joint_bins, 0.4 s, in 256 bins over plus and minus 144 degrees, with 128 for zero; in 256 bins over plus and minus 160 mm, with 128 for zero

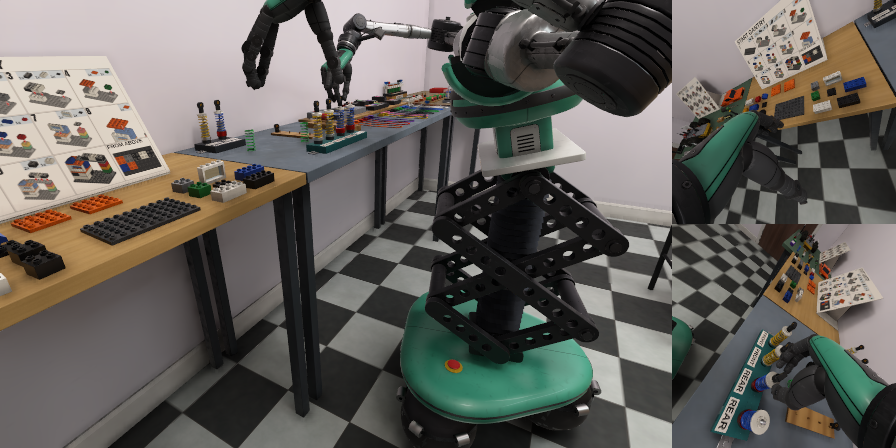R joints 130 68 -105 113 119 -62 -31, 485 -175 937, 0 -1 -100, 33 94 -1, 25, tips 15 27 124, 24 67 126, 6 67 125, -10 40 66, -21 39 59. L joints 120 114 -68 130 92 -89 27, 361 431 1021, -1 -1 -100, -98 -19 1, 96, tips 15 12 123, 21 -106 124, 4 -106 125, -13 -107 122, -28 -104 102. Torso joints 149. Base. Camera 139 951 1042, 29 -87 -41, -95 -30 -3

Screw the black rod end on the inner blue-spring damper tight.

123 115 131 111 141 106 87 40 128 131 128 128 122 128 128 124 129 128 128 128 128 128 128 128 128 128 128 128 128 128 255 128 128 128 128 128 128 128 128 128 128 128 128 128 128 128 127 128 128 128
